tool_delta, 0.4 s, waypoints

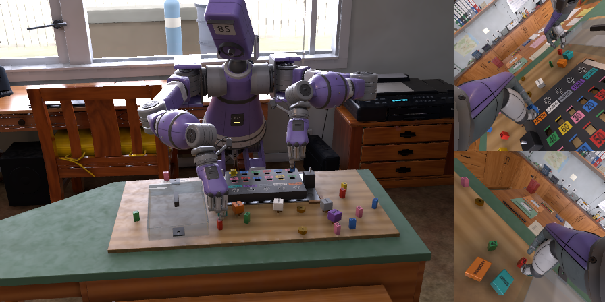R -38 717 1174, 0 100 1, 31 1 -95, 15, tips 15 25 125, 15 68 126, 7 43 74, -10 40 66. L 189 664 1371, 0 100 0, 11 0 99, 1, tips 15 -33 124, 16 -56 125, 7 -44 64, -10 -42 56. Base. Camera 1633, -1 41 91, 100 2 0

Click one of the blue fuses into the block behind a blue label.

R500500500500500500501t500500500i500500500m500500500r500500500 L583514524500500484499t502488497i502511496m500499499r500500500 B500500500
